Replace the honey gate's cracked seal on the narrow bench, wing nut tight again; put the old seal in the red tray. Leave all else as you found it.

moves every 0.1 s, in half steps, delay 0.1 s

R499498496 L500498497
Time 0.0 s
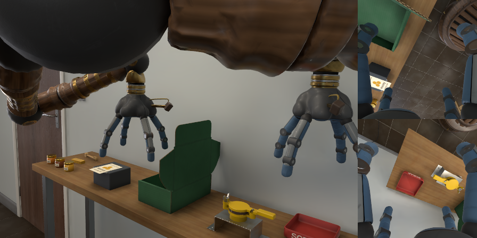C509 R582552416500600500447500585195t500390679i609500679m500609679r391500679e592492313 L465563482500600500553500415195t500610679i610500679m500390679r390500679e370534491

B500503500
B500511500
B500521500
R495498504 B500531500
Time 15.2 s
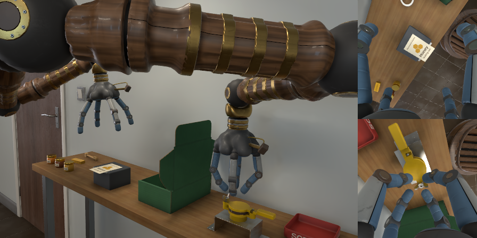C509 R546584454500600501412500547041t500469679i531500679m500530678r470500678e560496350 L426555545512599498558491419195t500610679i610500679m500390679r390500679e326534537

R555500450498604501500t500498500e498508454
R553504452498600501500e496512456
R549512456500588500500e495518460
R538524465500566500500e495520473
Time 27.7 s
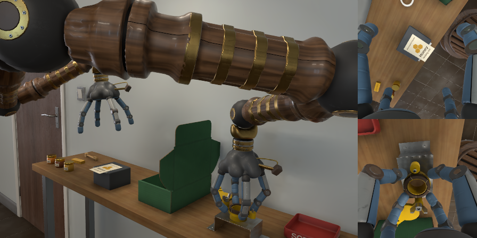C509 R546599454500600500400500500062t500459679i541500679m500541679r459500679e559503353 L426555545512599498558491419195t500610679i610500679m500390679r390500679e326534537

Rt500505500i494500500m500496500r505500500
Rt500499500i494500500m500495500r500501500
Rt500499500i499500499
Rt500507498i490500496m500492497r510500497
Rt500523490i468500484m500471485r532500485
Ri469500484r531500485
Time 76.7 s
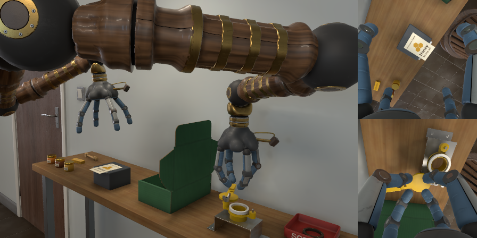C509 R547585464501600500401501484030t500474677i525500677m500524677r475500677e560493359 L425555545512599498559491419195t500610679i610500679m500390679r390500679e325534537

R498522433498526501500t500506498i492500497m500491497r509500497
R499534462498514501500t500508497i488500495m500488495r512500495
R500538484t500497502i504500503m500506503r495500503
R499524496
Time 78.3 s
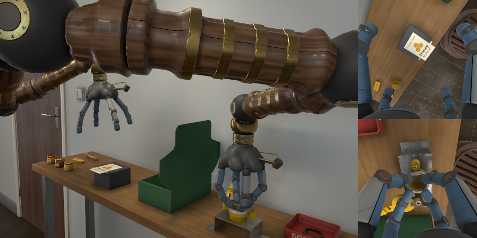C509 R546595454500600500400500499033t500474679i526500679m500527679r474500678e560500353 L425555545512599498559491419195t500610679i610500679m500390679r390500679e325534537

R499530496i501499500
R500534497
R500536494t500499501i502499501
Rt500498502m499502502
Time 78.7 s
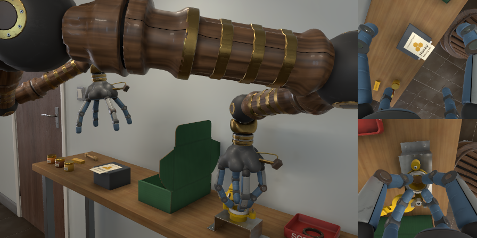C509 R547595454501600500400501499029t500476677i525500678m501525677r475501677e560500353 L424555545512599498559491419195t500610679i610500679m500390679r390500679e325534537

Rt500499501i499499500m499499500r501498501
Rt500502500i494499497m499494497r505498498
R494528492t500505499i489499495m499489495r509498496
R492512494t500504499m500490495r508499496
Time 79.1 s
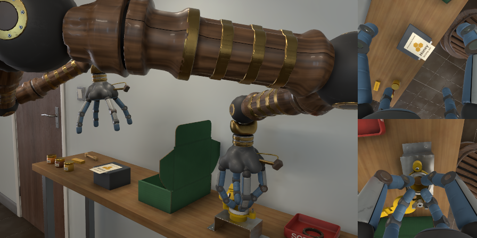C509 R548596454502600500400502499021t500480674i521500676m500521676r480501675e560500353 L425555545512599498559491419195t500610679i610500679m500390679r390500679e325534537

R489492493500500506500i492500496m500492496e500496500
R496460495t500495502i502500500m500502500r498500500e502478496
R497442500t500486504i515500505m500515505r485500505e503468500
R500444521500494500500t500481505i523500507m500523507r478500507
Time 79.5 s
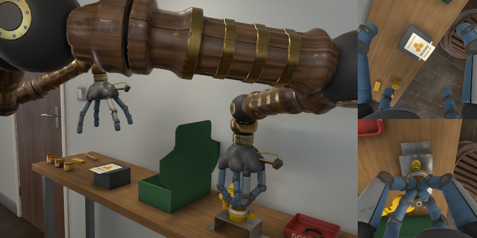C509 R546592453501600500400501499014t500481675i514500672m500514673r485500673e560496353 L425555546512599498559491419195t500610679i610500679m500390679r390500679e324534536

R505452549500486500500i520500505m500520505r481500505
R508472577498476501500
R509490597498468501500i505500501e489504598
R509500603500466500500t500499500e483506606
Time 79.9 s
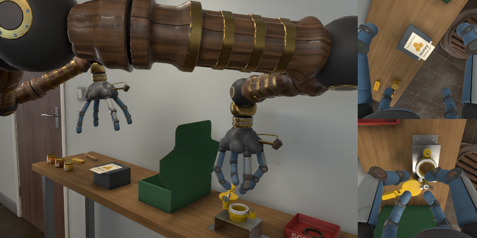C509 R548583467500600499401500485052t500464679i536500678m500536678r465500679e559494368 L425555545512599498559491419195t500610679i610500679m500390679r390500679e325534537

R508502599502466499500e479506599
R505510580502472499500e478514585
R504522557502482499500e481520564
R505536530503492497500e487520534
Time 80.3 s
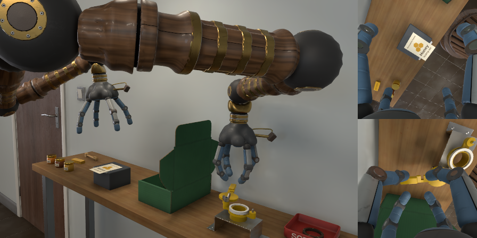C509 R549585487499600498407499463054t500463679i537500679m500537679r464500679e554496387 L425555546512599498559491419195t500610679i610500679m500390679r390500679e325534537

R501546507
R500544497
R499540496
R500522497
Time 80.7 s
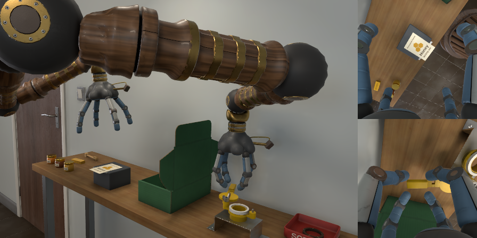C509 R550595490500600499408500461054t500463679i537500679m500537679r464500679e553502388 L425555545512599498559491419195t500610679i610500679m500390679r390500679e325534537

hold
hold
Rt500503500i497500500m500498500r502500500
Rt500505500i495500500m500496500r504500500
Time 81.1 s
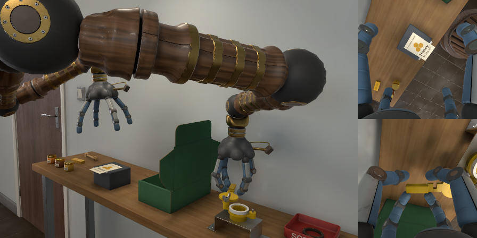C509 R550597490500600500408500461053t500464679i536500679m500537679r464500679e553502388 L425555546512599498559491419195t500610679i610500679m500390679r390500679e325534537

Rt500505500i495500500r504500500
Rt500505500i494500500m500496500r505500500
Rt500505500i494500500m500496500r505500500
Rt500505500i494500500m500496500r505500500
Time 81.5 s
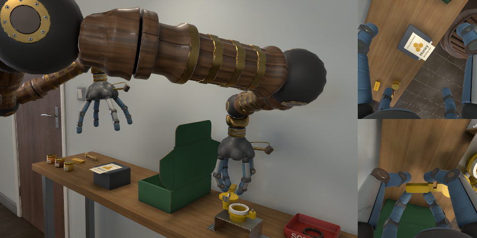C509 R550597490500600500408500461042t500470679i530500679m500532679r469500679e553502388 L425555546512599498559491419195t500610679i610500679m500390679r390500679e325534537

Rt500505500i494500500m500495500r505500500
Rt500505500i494500500m500495500r505500500
Rt500505500i494500500m500495500r505500500
Rt500501500i498500499m500498500r500500499
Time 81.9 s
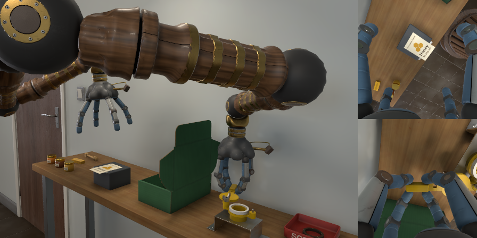C509 R550597490500600500408500461032t500476680i524500680m500528679r473500680e553502388 L425555546512599498559491419195t500610679i610500679m500390679r390500679e325534537

Rt500505497i493500496m500494497r507500496
Rt500509494i486501492m501487493r514499492
Rt500512493i482501490m501482490r519499490
Rm502484492r517498492
Ri486503492r516496492
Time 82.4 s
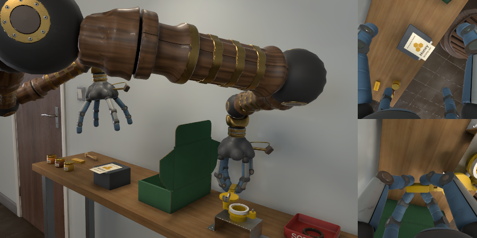C509 R550597490500600500408500461025t500479677i519497677m497524677r477504677e553502388 L425555546512599498559491419195t500610679i610500679m500390679r390500679e325534537

Ri490507495m506488494r512492494
Ri491508495r512490494
R496498498501496502500t500507497i493504497m504492496r509493496
R483498501501484502500t500502499i497502499m502497499r503497499
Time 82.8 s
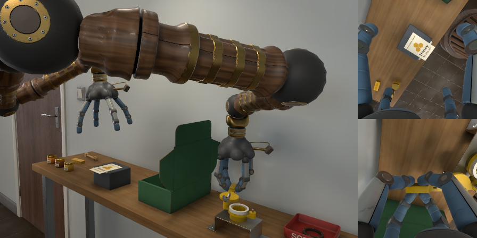C509 R549597490500600500408500460024t500479677i518496676m496522676r478505676e553502388 L425555546512599498559491419195t500610679i610500679m500390679r390500679e325534537

R468496506500472500500t500499500i500500499m500501500r500501500
R460496508500462500500i501500500m500501500r499500500e493492522
R456496506500458500500t500498499i502500499m500502499r498500499
R456498501500462500500t500498500i503501500m501502500
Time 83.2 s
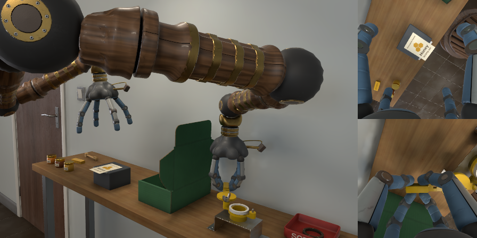C509 R541596492500600500422500437028t500477677i519495676m495524677r476506677e552501391 L425555546512599498559491419195t500610679i610500679m500390679r390500679e325534537

R463496497500468500500i502501500m501501500
R479472497500480500500t500491501i511502501m502508501r491497501
R495448494t500486501i517503502m503515502r485496502
R503436479500508500500t500484501i519503502m503517502r483496502e510464481
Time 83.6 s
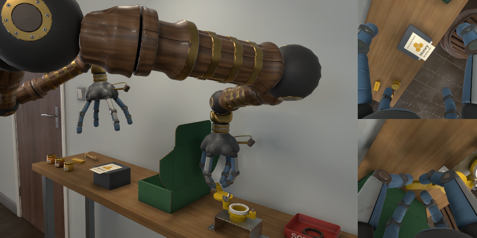C509 R536591492500600500433500426043t500468678i528497677m497531677r469504677e553499391 L425555546512599498559491419195t500610679i610500679m500390679r390500679e325534537

R511438457500522500500t500489501i514503502m503511502r489497502e516462463
R517462425501544502500r494498501e522478434
R525488397500564503500m501502500e524492411
R529500386498570501500e521500401
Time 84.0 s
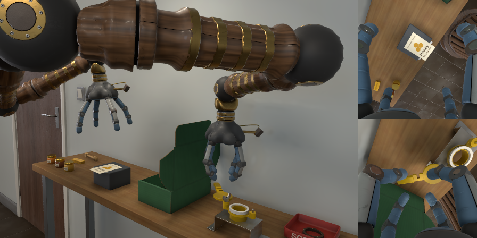C509 R540582477500600500413501451065t500458679i541500678m500542679r458501679e558492375 L425555546512599498559491419195t500610679i610500679m500390679r390500679e325534537

R529500389500570500500e515502400
R525508403498562501500i501500500e510504410
R519516421498550501500
R511528451498528501500
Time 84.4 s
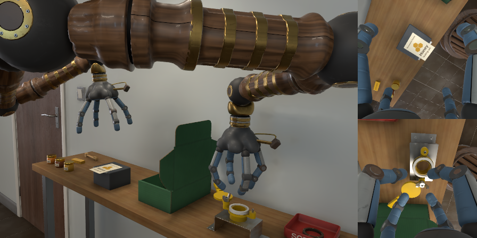C509 R546584456500600501400500496065t500458679i542500678m500543679r458500679e560493354 L425555545512599498559491419195t500610679i610500679m500390679r390500679e325534537

R505536478
R501544492
R500544497
R499542498e498520513
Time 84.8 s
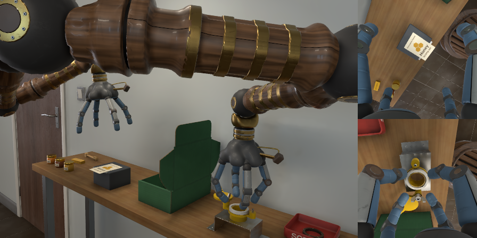C509 R546594453500600500400500499065t500458679i543500678m500543679r458500679e560499353 L425555546512599498559491419195t500610679i610500679m500390679r390500679e325534537

R500536497t500503500i498500500m500498500r502500500
R499520496t500505500i496500500m500496500r504500500
Rt500505500m500496500r504500500
Rt500505500i496500500m500495500r504500500
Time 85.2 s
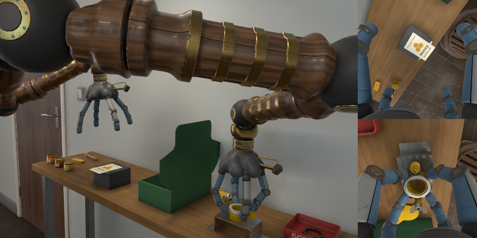C509 R546599453500600500400500499059t500461679i540500679m500540679r460500679e560501353 L425555545512599498559491419195t500610679i610500679m500390679r390500679e325534537

Rt500501500i496500500m500495500r500499500
Ri496500500
Rt500499499i496500500m501500500r499500500
Rt500507497i493500497m500492497r509500497
hold
Rm500492497
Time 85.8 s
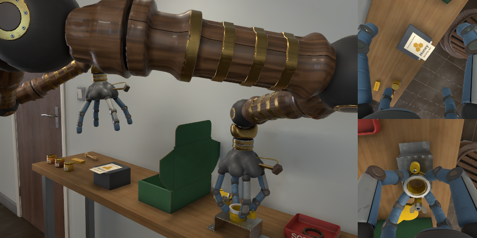C509 R546599453500600500400500499053t500463678i536500678m500536679r462500678e560501353 L425555545512599498559491419195t500610679i610500679m500390679r390500679e325534537

Ri494500498m500492497
Rt500506498i492500497m500490496
Rt500507498i491500497m500489496r509500497
Rt500508498i490500496m500488496r510500497
Rt500509497i489500495m500487495r511500496
Ri488500495m500486495r512500496
R500502500t500510496i487500495m500485494r513500495
Rt500511495i486500494m500484493r514500494
Rt500512495i484500493m500483493r515500494
Ri483500493m500482492
Rt500513495i482500492m500481492r517500493
R500498497t500514494i481500491m500479491r518500492 Lt500494500i494500500m500506500r506500500
R500496497i480500491m500478490r519500492 Lt500489500i489500500m500511500r511500500
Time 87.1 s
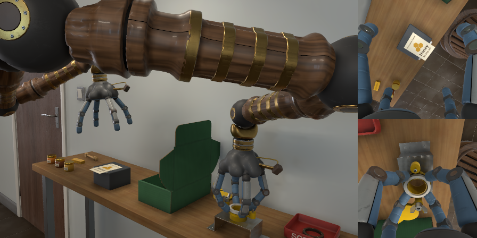C509 R546599453500600500400500499051t500465678i535500678m500536678r464500678e560501353 L425555545512599498559491419195t500610679i610500679m500390679r390500679e325534537

R499492498t500515493i479500490m500477489r520500491 Lt500489500i488500500m500512500r512500500
R499490498t500516493i478500490m500476489r521500491 Lt500491500i489500500m500511500r511500500
R499488498i477500489m500475488r522500490 Lt500494500i489500500m500511500r511500500
R500486497t500517492i476500488m500474487r523500489 Lt500495500i489500500m500511500r511500500
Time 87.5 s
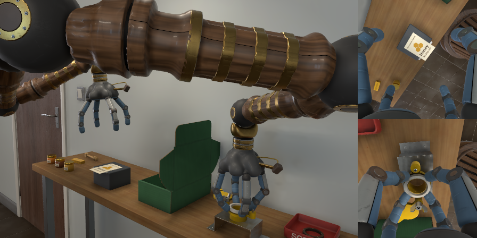C509 R546598454500600500400500499051t500465678i535500678m500535678r464500678e560500353 L425555546512599498559491419172t500596679i595500679m500405679r405500679e325534537

R500486497t500518492i475500488m500473487r524500489 Lt500495500i489500500m500511500r511500500
R499490496t500519491i474500487m500472486r525500488 Lt500493500i489500500m500511500r511500500
R499492496t500520491i473501486r526500487 Lt500492500i489500500m500511500r511500500
R500492497t500520490i472501485m500470485r527500486 Lt500491500i489500500m500511500r511500500
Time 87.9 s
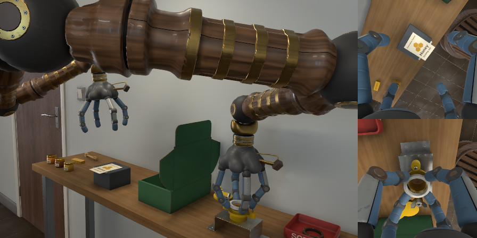C509 R546595454500600500400500499050t500465678i534500678m500535678r464500678e560499353 L425555546512599498559491419151t500589679i582500679m500418679r418500679e325534537

R499490498t500521490i471501485m500469484r528500486 Lt500491500i488500500m500512500r512500500
R497490497t500522489i470500484m500468483r529500485 Lt500491500i488500500m500512500r512500500
R499490496i469500483m500467482r530500484 Lt500491500i488500500m500512500r512500500
R500488497t500523489i468500483m501466482r531500484 Lt500491500i488500500m500512500r512500500
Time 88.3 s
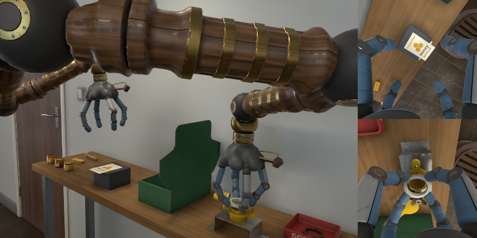C509 R546594454500600500400500499050t500465678i534500677m500535678r464500678e560498353 L425555546512599498559491419126t500578679i568500679m500432679r432500679e325534537

R500488497t500524488i467500482m501465481r532500483 Lt500491500i488500500m500512500r512500500
R499488498i466500481m501464480r533500482 Lt500489500i488500500m500512500r512500500
R499490498t500525487i465500480m500463479r534500481 Lt500488500i488500500m500512500r512500500
Lt500488500i494500500m500506500r506500500
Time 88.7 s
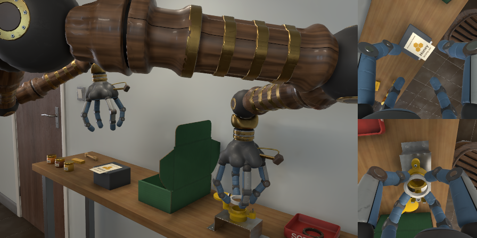C509 R546591454500600500400500499050t500465678i534500677m500535678r464500678e560497353 L425555545512599498559491419100t500565679i554500679m500446679r446500679e325534537

Rt500527486i463500479m500462478r536500480 Lt500487500i495500500m500505500r505500500
Ri463500478m500461477r537500479 Lt500492500i499500500m500501500r501500500
Rt500528485i462500477m501460476r538500478 Lt500490497i484500495m500516495r516500495
Rt500529484i461500476m501459475r539500477 Lt500498500i499500500m500501500r501500500
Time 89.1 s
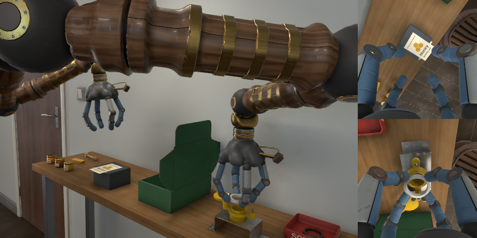C509 R546591454500600500400500499050t500465678i534500677m500535678r464500677e560497353 L425555545512599498559491419080t500552679i548500679m500452679r452500679e325534537

R500490497i460500475m501458474 L502494496500502497500t500494498i493500498m500507498r507500498
R499468498t500530483i459500474m500457473r540500476e501480504 L512480492499506490500t500500501i507500502m500493502r493500502
R496444498i458500473m500456472r541499475e503464500 L519466489500512482500
R494428500501502502500t500531482i457500472m500455471r542499474e502466496 L524460488499514474500t500501501
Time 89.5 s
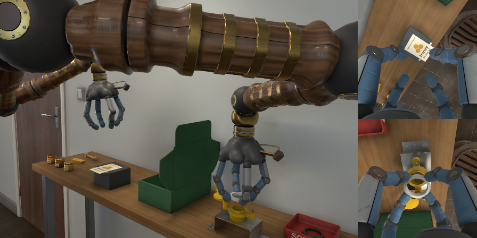C509 R546586454500600500400500499050t500466678i534500677m500535678r464500677e560493352 L427552545517598497555488417071t500547678i544500678m500456678r456500678e324535536

R494420502505502506500t500532482i457500471m501455470r543499473e501470486 L525460486499516472500
R494418505512500514500t500532481i456500470m501454469r544500472e500476476 L525458486500520469500
R490422506517500520500 L527462485499522464500
R489420509519500523500t500533480i454500469m501452467r545500470 L525460486499522464500
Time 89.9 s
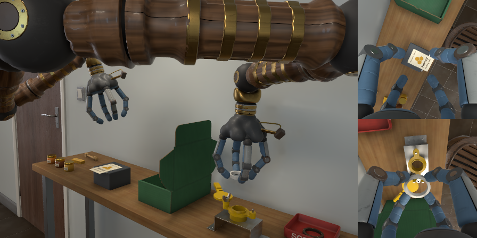C509 R545569455493600506400493499049t500466678i534500677m500535678r464500677e560488346 L433544542538592493539477411075t500548679i547500679m500453679r453500679e324541532

R486424512522500526500t500534480i454500468r546500470 L525462486497522463500
R483426517525500529500t500535479i453500467m501451465r547499468e497526471 L526462488497524460500
R480428520527500532500i452500466m501450465r548499468e495534470 L528464487499524459500
R477430522529500533500t500536478i451500465m500449464r548499467e495546478 L530468485498524457500
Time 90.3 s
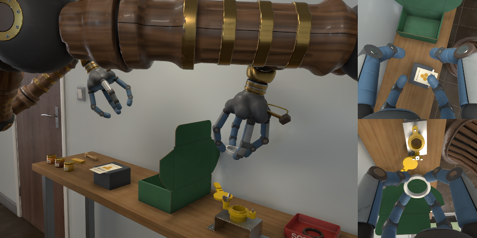C509 R541551460474594523403474497049t500466678i534500677m500535678r465500677e560493338 L440535540561577483514468406075t500548679i548500679m500453679r453500679e326552525

R475434524529500533500e493560482 L531470484498526457500
R472436529530500535500e492566491 L533472483499526459500
R469438532531500537500m501449463r549500466e490570498 L537474482499526459500
R466442534532500538500e488576508 L538476480498524457500
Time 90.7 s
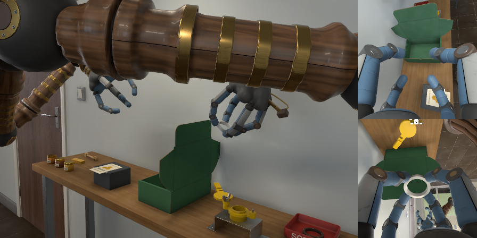C509 R534536467452577542413452488049t500466678i534500677m500535678r465500677e558505335 L448527536578555468485467407075t500548679i548500679m500453679r453500679e335565518

R462448538532500538500e485582513 L537478479497524460500
R456454540531500537500e481586521 L539482478499524462500
R452460546531500534500e478588527 L540484476499522462500
R448468550531500534500e475590535 L540488473499522464500e534524487
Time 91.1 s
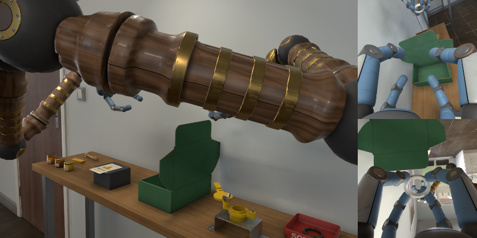C509 R525523476434550556429435475049t500466678i534500677m500535678r465500677e554522339 L457522532583529453459475412075t500548679i548500679m500453679r453500679e347575513

R445476552529500533500e468592540 L542490475498520467500e527514495
R443482554526500530500e465590545 L540490473498518470500e535516494
R442490555525500529500e461586549 L542492472498516473500e531512500
R442496555522502526500e459580551 L542494472499514477500e521504506
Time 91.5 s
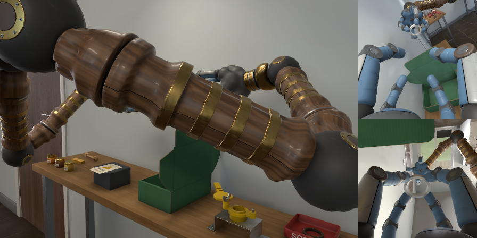C509 R513517488426521563445426460049t500466678i534500677m500535678r465500677e547540348 L467519526579508440441487420075t500548679i548500679m500453679r453500679e353578512

R440500556519502523500e459570551 L542492472499510483500
R439502555514500517500e466550553 L542492472499504490500
R443504551509500511500e476532549 L541492471e506488519
R451502542e487516540 L536492472e489478528
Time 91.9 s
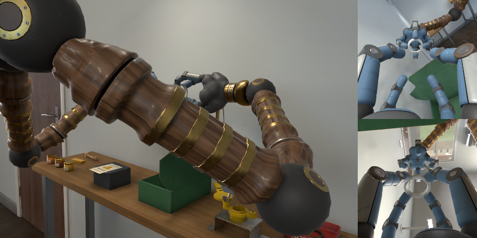C509 R500517501424502565456424451049t500466678i534500677m500535678r465500677e540551359 L477518520576500435435493425075t500548679i548500679m500453679r453500679e356577514

R464500528501502502500e493504529 L527492477
R482498513e499500514 L514494485
hold
hold
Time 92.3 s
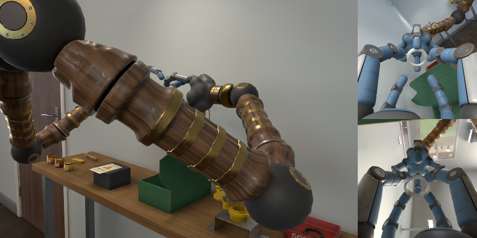C509 R494517507424500565457424451049t500466678i534500677m500535678r465500677e540552363 L482517517576500435435493424075t500548679i548500679m500453679r453500679e356576517

hold
hold
L511500488i499500500m500501500r501500500
L525500476
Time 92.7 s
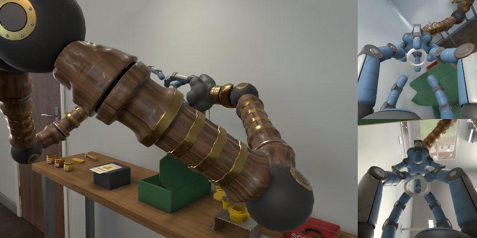C509 R494517507424500565457424451049t500466678i534500677m500535678r465500677e540552363 L482517517576500435435493424075t500548679i548500679m500453679r453500679e356576517

L532498470t500490497i486500496m500514496r514500496
L532498470t500498500i498500500m500502500r502500500
L528498474t500494499i491500498m500509498r509500498
L522498479t500483494i476500490m500524490r524500490
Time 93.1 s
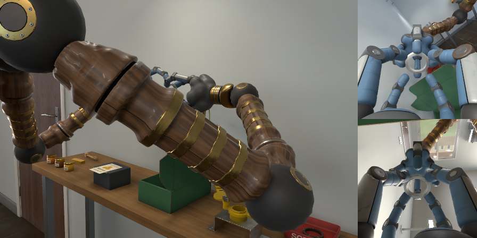C509 R494517507424500565457424451049t500466678i534500677m500535678r465500677e540552363 L489517511576500435435493424064t500543678i541500677m500459677r459500677e359576518

R497498497 L511498485t500498500i497500500m500503500r503500500
L502498493t500505502i508500503m500492503r492500503
Lt500509503i510499504m500489504r490499504
Lt500502502i506500502m500494502r495500502
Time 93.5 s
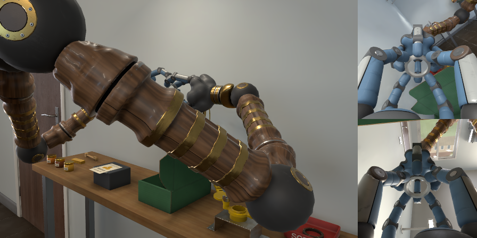C509 R494517507424500565457424451049t500466678i534500677m500535678r465501677e540552363 L491517509576500435435493424061t500541678i540500678m500460678r460500678e360576518

Lt500497501i501500501m500499501
Lt500495500i499500500m500501500
Lt500494500
Lt500494500
